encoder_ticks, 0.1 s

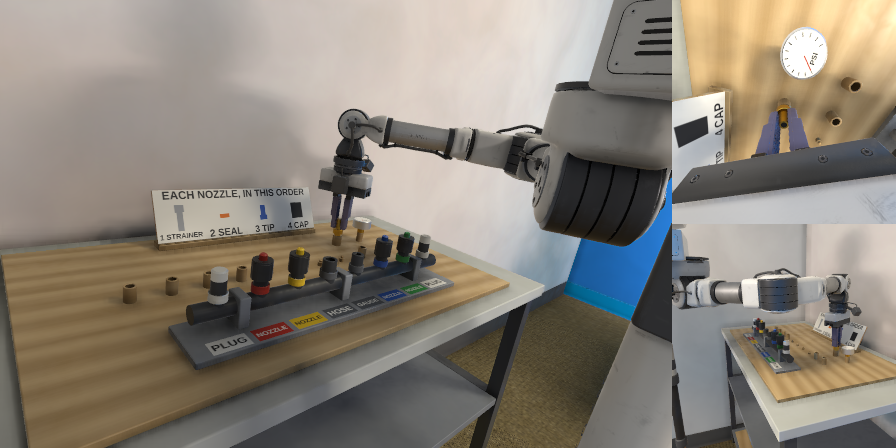R joints 58 92 -89 101 -88 91 -78, 747 -68 64, 0 0 -100, -86 -52 0, 13. Torso joints 588. Base. Camera 76 496 312, 74 -61 -28, -60 -79 14
2712,3092,1040,3199,1048,3081,1158,13,588,0,0,2048

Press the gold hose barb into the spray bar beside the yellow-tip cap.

2716,3113,1064,3223,1074,3099,1164,0,588,0,0,2048
